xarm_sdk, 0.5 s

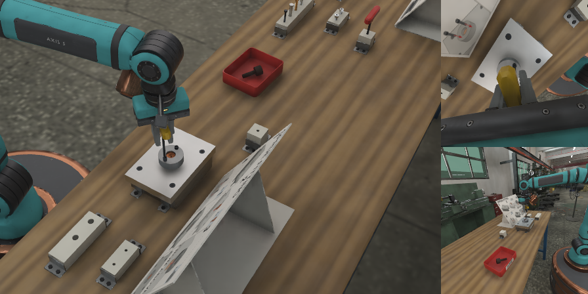R 475 319 159, 0 -1 -100, -28 -96 1, 17. Camera 1228 -81 1041, -55 41 -73, 58 82 2
arm.set_servo_cartesian([475.0, 319.4, 158.6, 179.6, 0.0, -16.5])
arm.set_gripper_position(135)

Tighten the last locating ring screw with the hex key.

arm.set_servo_cartesian([473.8, 317.8, 151.2, 179.9, 0.3, -40.2])
arm.set_gripper_position(8)
